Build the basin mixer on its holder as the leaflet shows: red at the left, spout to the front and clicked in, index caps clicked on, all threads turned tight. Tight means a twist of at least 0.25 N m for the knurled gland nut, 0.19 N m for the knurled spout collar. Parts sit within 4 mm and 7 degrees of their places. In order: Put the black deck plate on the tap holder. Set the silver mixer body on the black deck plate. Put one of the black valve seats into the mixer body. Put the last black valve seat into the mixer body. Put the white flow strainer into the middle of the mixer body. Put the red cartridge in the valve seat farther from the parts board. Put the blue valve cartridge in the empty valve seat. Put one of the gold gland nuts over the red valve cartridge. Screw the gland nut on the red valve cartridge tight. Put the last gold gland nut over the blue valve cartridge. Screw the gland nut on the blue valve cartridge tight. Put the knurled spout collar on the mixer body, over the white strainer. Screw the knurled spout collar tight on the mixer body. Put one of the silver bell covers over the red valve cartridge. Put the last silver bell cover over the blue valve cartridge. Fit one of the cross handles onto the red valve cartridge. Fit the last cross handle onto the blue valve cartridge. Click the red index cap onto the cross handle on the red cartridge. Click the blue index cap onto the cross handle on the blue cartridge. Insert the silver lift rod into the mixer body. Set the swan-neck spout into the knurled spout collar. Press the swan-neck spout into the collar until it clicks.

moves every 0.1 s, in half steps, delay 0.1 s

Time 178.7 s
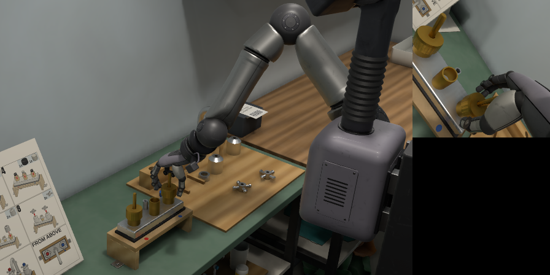C527 R495703579500600501406500535046t513510605i520569605m505569605r492534556e557600591

R504500498500346500500
R503500500500346500500e504540552
R503500503501348498500
R502500504500348500500
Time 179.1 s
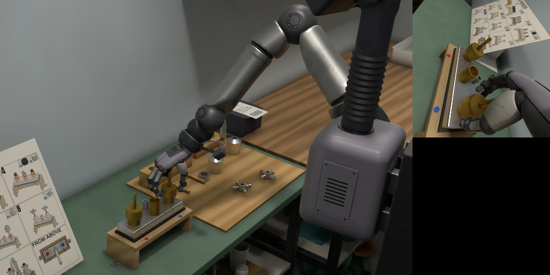C527 R495703578500600500411500455046t513510605i520569605m505569605r492534556e562604604

R500500503500348500500
R502500501500348497500t500504500i500496500m500496500
R503500500500348497500t500505500i500495500m500495500
R503498500500356497500m500495500
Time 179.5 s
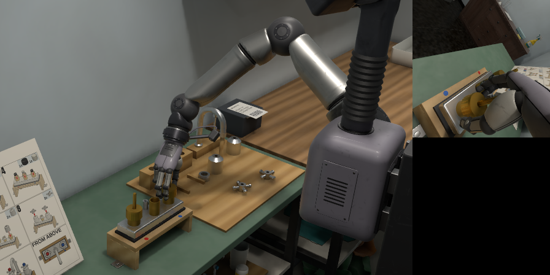C527 R495703579499600501473500404045t513510605i520569605m505568605r492534556e556613606

R503498500500394497500t500504500i500495500m500495500
R503498500500438497500t500504500i500495500m500495500
R503498497t500504500i500495500m500495500
Rt499501500i501500500m500499500
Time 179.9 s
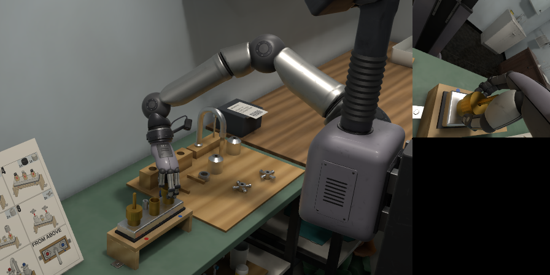C527 R495703579500600500536500407034t513515605i520563605m505562606r492534556e547622602

Rt500506499i500497500m500496499r500500499
Rt500514497i499495499m500493498r500500497
Rt501519495i499491498m500490496
Re507508513
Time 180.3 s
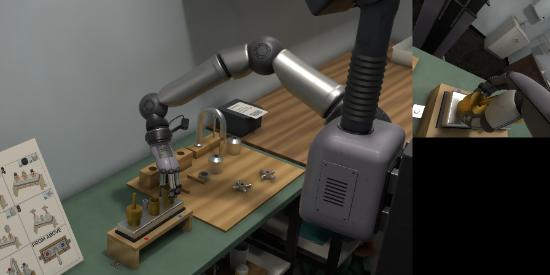C527 R495703579501600500539500408032t513516605i520561606m505561606r492534555e546623601

Rt501514497i499493498m500492497r500500498e511526532
Ri499494499m500492498r500500498e519540546
Rr500500498e520552552
Rr500500498e523558552
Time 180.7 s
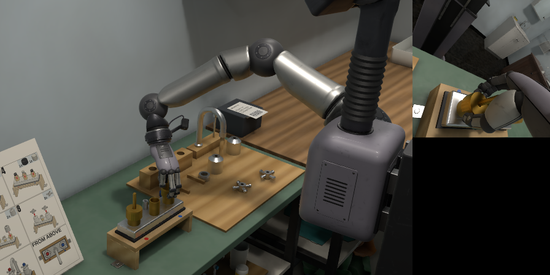C527 R495704579501600500539500408031t513516604i520560605m505560605r492534552e548625605

Re519564546
Rt500515497r500500498e519568541
Rt500514497r500501498e516570534
Rt500516497i499493499e516570528
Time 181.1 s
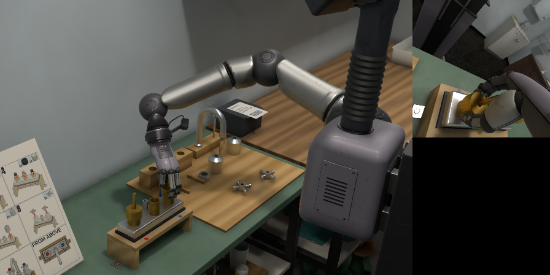C527 R495703579501600500539500408031t513516604i520560605m505560605r492534550e551635612

Rt500514497i499494499r500501498e515570523
Rr500501499
R501498498
hold
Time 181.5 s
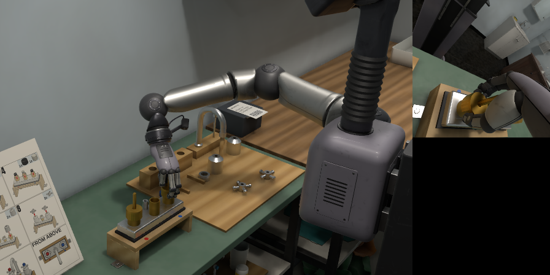C527 R495703579501600500539500408031t513516604i520560605m505560605r492535547e553645616

hold
hold
R501498498502546501500e536498529
R501498498502592501500
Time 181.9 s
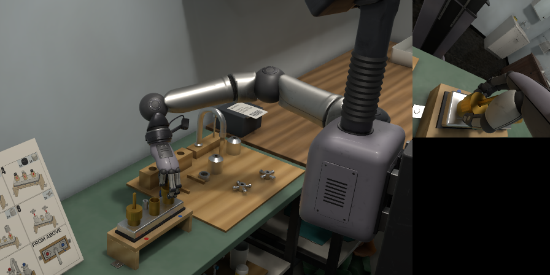C527 R495703579501600500539500408031t513516604i520560605m505560605r492536547e553646616

R501498498500630503500
R501498498499644502500t502516496i499493498m500491497e596468559
R501498498499642502500t503518496i499492498m500490497
R501498498499636502500t503519496i499491498m500489497
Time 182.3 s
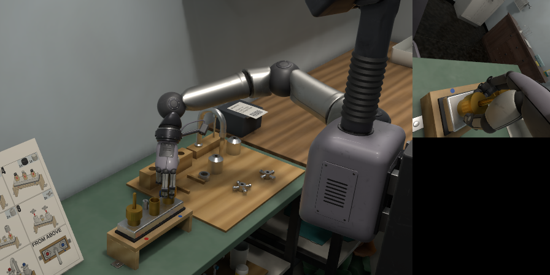C527 R495703579500600502485502401031t512517604i520560605m505561606r492536547e564644624

R501498498497620503500
R501498498497600503500
R501498498497582503500m500488496
R503498497499570502500e482390449
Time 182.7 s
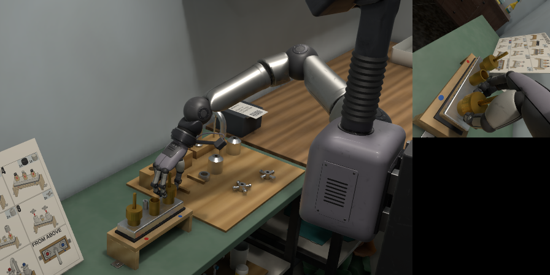C527 R495704579501600502426502433030t512518604i521560605m505561606r492536547e572632627

R503498497500566500500t502515497i498492498m499490497r500501499
R504498498498572499500t502513497i498493498m499491497
R504498498498584499500t503515497m500490497
R503498500499594502500t503517496i499491498m500489496
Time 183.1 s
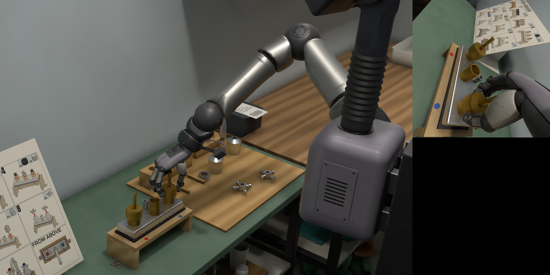C527 R495704579501600501407501464030t512517604i520560605m505561606r492537547e569618619

R500498500500612503500t503518495i499490498m500488496
R500496500502628504500
R500496497502644504500
R500496497502650504500
